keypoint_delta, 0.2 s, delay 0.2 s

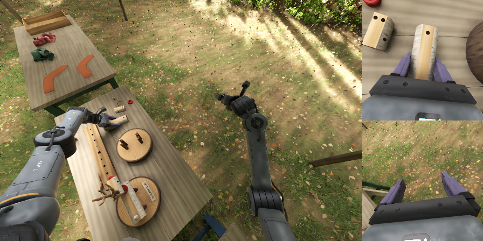R 259 526 453, 6 64 77, 98 13 -18, 94. L -484 792 444, 51 81 28, 48 0 -88, 58. Base. Head 17 60. Camera 1555, 0 87 50, 100 0 0

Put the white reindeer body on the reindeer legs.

R500500500 L499486500495500509505500492 B500500500
